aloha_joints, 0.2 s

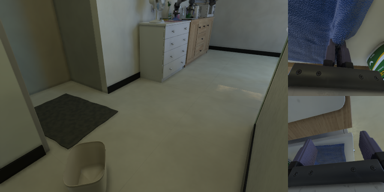R joints 59 3 -74 72 56 -92 -45, 530 62 892, 0 0 -100, -94 -34 0, 94. L joints 62 36 -81 67 70 -73 -37, 613 288 843, 4 1 -100, 94 35 4, 9. Torso joints 397. Base. Camera -1560 2279 966, 75 -47 -47, -54 -84 -1
[1.085, 0.624, -1.407, 1.178, 1.225, -1.281, -0.642, 0.09, 1.026, 0.046, -1.292, 1.262, 0.977, -1.612, -0.789, 1.00, 0.397, 0.000, 0.000, 0.000]

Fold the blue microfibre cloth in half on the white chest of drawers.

[1.095, 0.713, -1.411, 1.418, 1.159, -1.322, -0.485, 0.07, 1.025, 0.047, -1.292, 1.264, 0.977, -1.612, -0.789, 1.00, 0.397, 0.000, 0.000, 0.000]
